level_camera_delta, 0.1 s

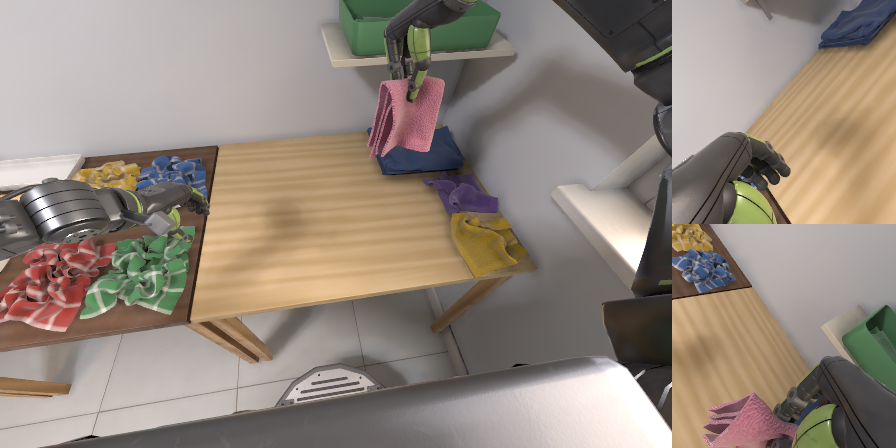R 109 223 437, 5 99 -12, -55 13 83, 6, tips 12 26 124, 22 46 124, 7 48 126, -13 48 123, -27 49 110. L -293 441 320, 3 100 9, -21 9 -97, 51, tips 15 -14 125, 21 -80 125, 4 -80 125, -12 -80 121, -27 -82 110. Base. Head -8 54. Camera 1431, 0 81 59, 100 0 0

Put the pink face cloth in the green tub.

R518475512498513498494t506534488i496485493m498491495r500498499l500501500 L500500500500500500501t500500500i500500500m500500500r500500500l500500500 B500500500
